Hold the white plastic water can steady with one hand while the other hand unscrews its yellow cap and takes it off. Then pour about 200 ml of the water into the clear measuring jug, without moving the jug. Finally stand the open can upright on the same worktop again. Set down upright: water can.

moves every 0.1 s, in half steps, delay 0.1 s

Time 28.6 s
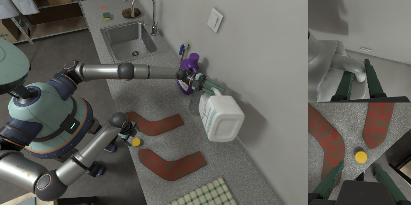C558 R482696314516599503453510412077e427636258 L587644350574485434515408538024e475636377

L497486470525500500500
L497486474522500499500
L498490485511500499500
hold
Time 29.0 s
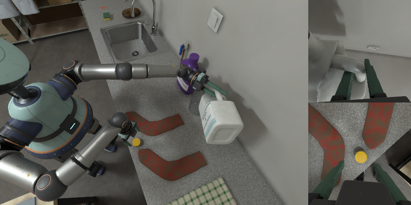C558 R482696314516599503453510412077e427636258 L587642344574498432514403519024e473632374

hold
hold
hold
hold
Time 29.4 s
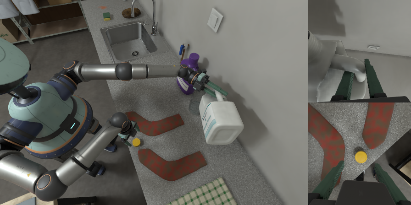C558 R482696314516599503453510412077e427636258 L587642344574498432514403518024e473632373

hold
hold
L497498511484500500500
L498502522473500501500
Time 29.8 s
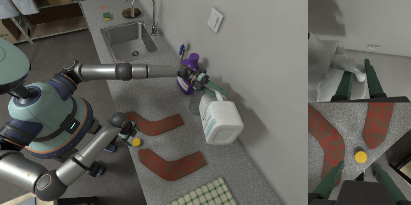C558 R482696314516599503453510412077e427636258 L587642344574497432514403520024e473632373

L499504528469500501500
L498500526470500500500
L498498517479500500500
L497496506
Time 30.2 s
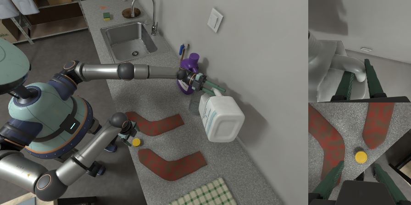C558 R482696314516599503453510412077e427636258 L587643349574485434514408537024e474635376

hold
hold
L499494498
hold
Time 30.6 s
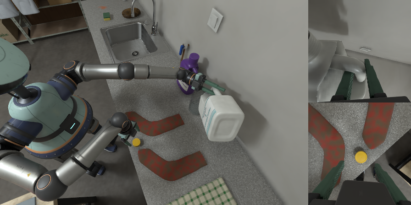C558 R482696314516599503453510412077e427636258 L587644350574483434514409539024e475636377

hold
hold
hold
L498496505493500499500
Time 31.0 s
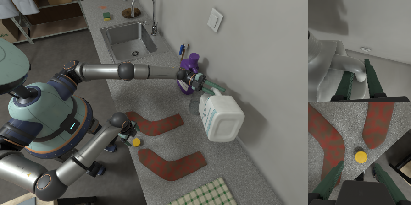C558 R482696314516599503453510412077e427636258 L587644350574483434514409539024e475636377

L499496507489500501500
L498496505491500500500
hold
hold
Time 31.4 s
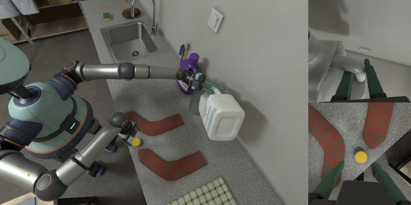C558 R482696314516599503453510412077e427636258 L587644351574481435514410542024e475636377

L498494497498500501500
L498494485512500500500
L498490471525500500500
L498486467530500500500
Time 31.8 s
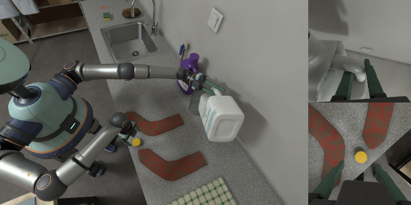C558 R482696314516599503453510412077e427636258 L587644349574487434515407535024e475635377

L498486467529500498500
L498494471529500498500
L498502471531500499500
L495506475532500500500
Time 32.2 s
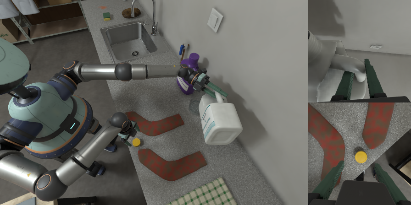C558 R482696314516599503453510412077e427636258 L587643342574503432514402510024e473632372

L488506482531500499500
L465494503529504498500
L440480524529510498500
L420470542526514497500
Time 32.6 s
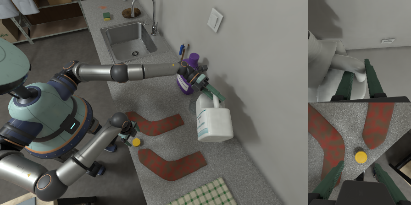C558 R482696314516599503453510412077e427636258 L582644341572522434514402483024e470627366

L411470554523516496500
L408474560522514495500
L410478561524514494500e461448487
L411484563526514493500e466456492
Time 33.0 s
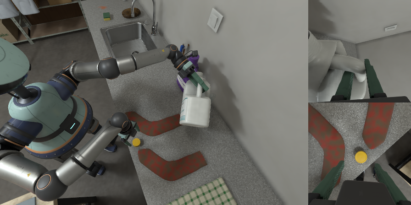C558 R482696314516599503453510412077e427636258 L563639352565535432509408461024e461615361

L412490569526514493500e469464494
L413500571527514492500e472472495
L414504573529514491500e476476497
L416512576529512491500e480482497
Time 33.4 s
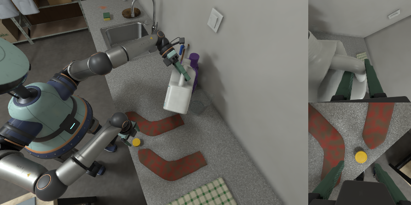C558 R482696314516599503453510412077e427636258 L545638366560547435499419441024e455607359

L419518581531512490500e486486499
L425524580533510489500e493492499
L428530581533510489500e496496500
L430538580533510489500e501500502
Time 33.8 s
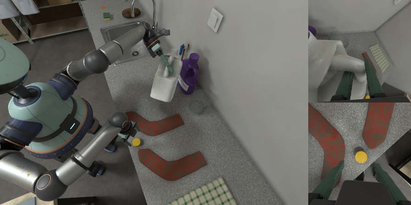C558 R482696314516599503453510412077e427636258 L529642383560557444488437423024e452604359

L435544581532508487500e506502506
L442550580532506487500e511506508
L443556582534506488500e518510513
L446560580534506488500e521510513
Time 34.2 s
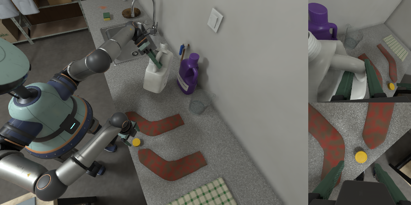C558 R482696314516599503453510412077e427636258 L515653401564563456479459411024e453605360

L451562577534504488500e524514519
L457566574533502489500e529520523
L462566571533502489500e531524526
L471558555525502491500e529522523
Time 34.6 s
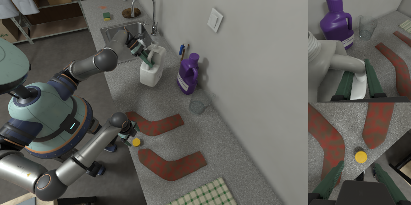C558 R482696314516599503453510412077e427636258 L505667417569566470474484405024e459608365

L479548537518502492500e524520519
L487538518e517516511
L495528507506500499500e512514500
L498514501e503506494
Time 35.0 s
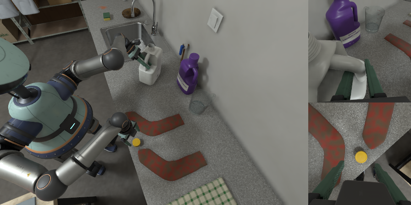C558 R482696315516599503453510412077e427636258 L502677424572565476473495404024e464613371

Le497500490
hold
hold
hold
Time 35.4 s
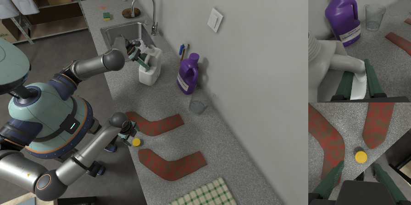C558 R482696314516599503453510412077e427636258 L502679424572566477473495404024e465614372

L498496501506500499500
L498498501
L498502501506500499500
L500506500
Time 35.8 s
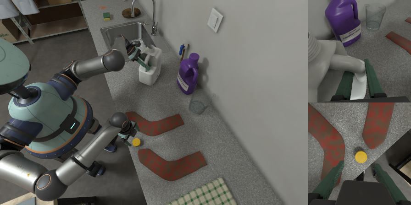C558 R482696314516599503453510412077e427636258 L502679424572566478473497404024e465614371

L500508500
L498508501
L497508499
L497508499
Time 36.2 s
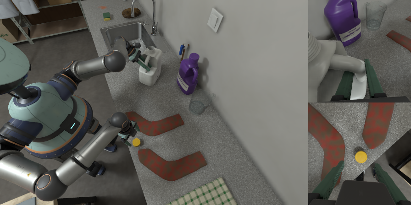C558 R482696314516599503453510412077e427636258 L502681424572566479473498404024e465615371

L500496500502500499500
L499496503501500502500
hold
hold
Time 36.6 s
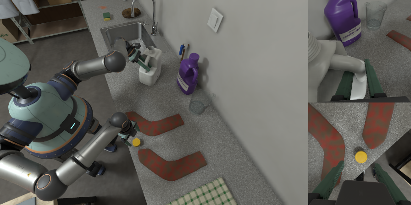C558 R482696315516599503453510412077e427636258 L502681424572566479473499404024e465615371

hold
hold
L499500498498500501520
hold
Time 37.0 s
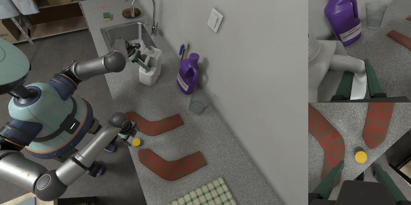C558 R482696314516599503453510412077e427636258 L502681424572566479473499404024e465615371

hold
hold
hold
L490490503
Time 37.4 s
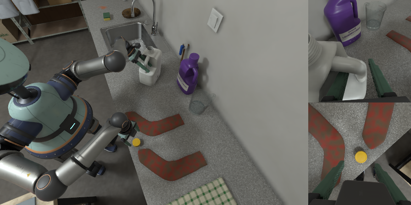C558 R482696314516599503453510412077e427636258 L502681424572566478473498404044e465615371

L476476506
L457460513
L442446519e479460516
L435438520e461438524
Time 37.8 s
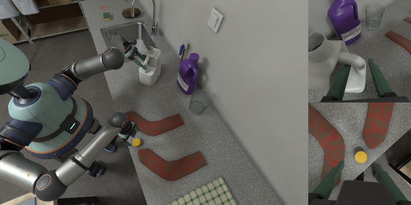C558 R482696314516599503453510412077e427636258 L495675426572566479473498404044e464612372

L433436519501500502536e450432525
L435438520e450440521
L445442517e442442516
L459454513e449454512
